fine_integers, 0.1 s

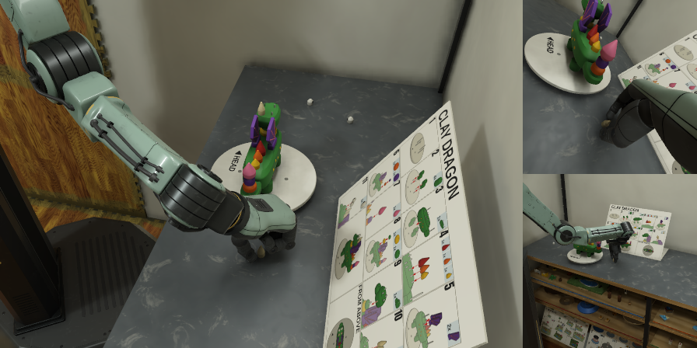R 427 -493 21, 0 0 -100, 97 26 0, 12, tips 19 34 149, 21 78 150, 8 53 89, -13 48 79. Base. Camera 251 -992 715, 24 68 -69, 94 -34 -1
42652,-49344,2127,19106,24929,11,1184,1949,3430,14890,2083,7784,15003,811,5265,8938,-1328,4833,7919,0,0,0

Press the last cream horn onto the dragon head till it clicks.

42645,-49340,2148,19101,24925,1,605,1949,3930,14890,2083,7384,15003,754,5210,8863,-1335,4886,7909,1,5,3
